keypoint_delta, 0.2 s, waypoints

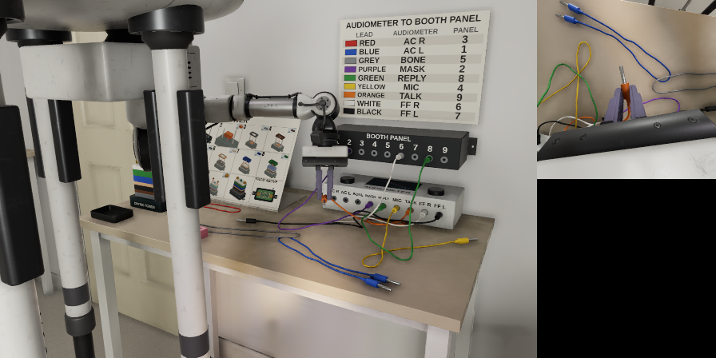R 135 319 1043, -4 94 -34, -99 1 12, 12. Base. Camera 438, 0 26 97, 100 1 0

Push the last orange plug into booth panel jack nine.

R521476498515500510540499494 B500500500
